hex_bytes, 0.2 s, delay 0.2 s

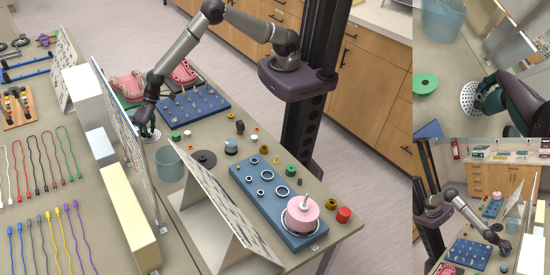R -288 904 1029, 0 100 0, -51 0 -86, 17, tips 15 29 125, 24 60 126, 6 62 126, -10 40 66, -21 39 60. Base. Camera 923, -3 67 74, 100 5 0

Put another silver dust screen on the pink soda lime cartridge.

80A8087B2800800800FFF80A80E7FD7F880C7F78007FB7FE8008007D88008007E6800800800
